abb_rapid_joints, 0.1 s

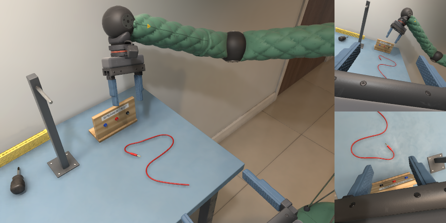R joints 67 23 -45 80 -94 102 -85, 898 -64 163, -12 48 -87, 73 64 26, 70. L joints 18 50 7 126 -82 51 -11, 681 329 302, 59 -80 -7, -79 -59 17, 110. Torso joints 556. Camera 749 578 708, 4 -74 -67, -100 -6 0
T_ROB_R: MoveAbsJ [67.3,23.3,-45.1,79.8,-93.7,102.0,-85.3], vmax, fine, tool0;
T_ROB_R: g_MoveTo 70.0;
T_ROB_L: MoveAbsJ [18.3,50.3,7.2,125.9,-81.9,50.8,-11.4], vmax, fine, tool0;
T_ROB_L: g_MoveTo 110.0;
Set_torso [555.7];

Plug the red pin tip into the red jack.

T_ROB_R: MoveAbsJ [73.8,20.8,-55.8,71.4,-88.4,104.8,-95.7], vmax, fine, tool0;
T_ROB_R: g_MoveTo 60.0;
